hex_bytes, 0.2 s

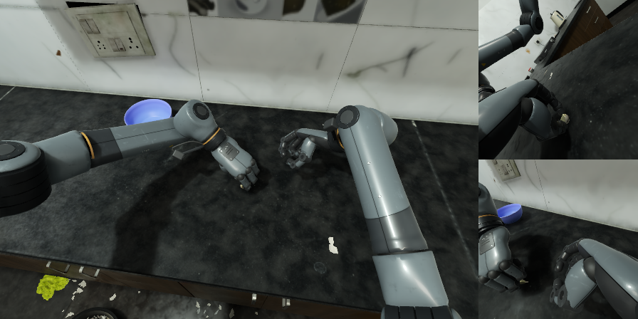R 118 511 382, -60 73 -31, -20 24 95, 4, tips 17 32 108, 25 60 109, 6 44 75, -13 40 67. L 9 564 348, 31 95 2, -71 21 67, 1, tips 16 -34 124, 25 -59 125, 6 -44 74, -13 -40 66. Camera 584, -1 80 60, 100 1 0

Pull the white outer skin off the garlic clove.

85D8998A9800800800F618008008008008008008008008008008008008017FE7FF7DF9467D9FB480F8057FB800800800800800800800800800
